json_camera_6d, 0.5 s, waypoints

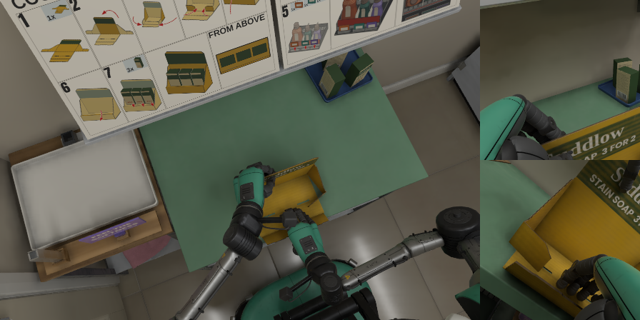R 137 194 1121, -11 -5 99, -35 -93 -8, 70, tips 15 4 125, 21 89 125, 4 90 124, -12 90 122, -27 89 109. L 75 41 994, 44 -10 89, 29 96 -4, 0, tips 16 -42 124, 21 -53 126, 5 -51 124, -13 -49 120, -28 -50 109. Base. Camera 1134, 0 -26 -97
{"right": {"position": [0.137, 0.194, 1.121], "rotation": [-0.931, 0.355, -0.087, -0.348, -0.934, -0.084], "gripper": 0.070, "thumb": [0.015, 0.004, 0.125], "index": [0.021, 0.089, 0.125], "middle": [0.004, 0.090, 0.124], "ring": [-0.012, 0.090, 0.122], "little": [-0.027, 0.089, 0.109]}, "left": {"position": [0.075, 0.041, 0.994], "rotation": [0.848, -0.274, -0.454, 0.289, 0.957, -0.037], "gripper": 0.000, "thumb": [0.016, -0.042, 0.124], "index": [0.021, -0.053, 0.126], "middle": [0.005, -0.051, 0.124], "ring": [-0.013, -0.049, 0.120], "little": [-0.028, -0.050, 0.109]}, "base": [0.000, 0.000, 0.000]}

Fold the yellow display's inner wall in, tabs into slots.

{"right": {"position": [0.143, 0.208, 1.122], "rotation": [-0.931, 0.356, -0.086, -0.350, -0.934, -0.075], "gripper": 0.070, "thumb": [0.015, 0.004, 0.125], "index": [0.021, 0.089, 0.126], "middle": [0.004, 0.090, 0.126], "ring": [-0.012, 0.090, 0.122], "little": [-0.027, 0.092, 0.108]}, "left": {"position": [0.080, 0.054, 0.993], "rotation": [0.849, -0.278, -0.450, 0.288, 0.957, -0.048], "gripper": 0.000, "thumb": [0.015, -0.073, 0.107], "index": [0.018, -0.024, 0.109], "middle": [0.005, -0.046, 0.122], "ring": [-0.011, -0.043, 0.117], "little": [-0.028, -0.050, 0.109]}, "base": [0.000, 0.000, 0.000]}
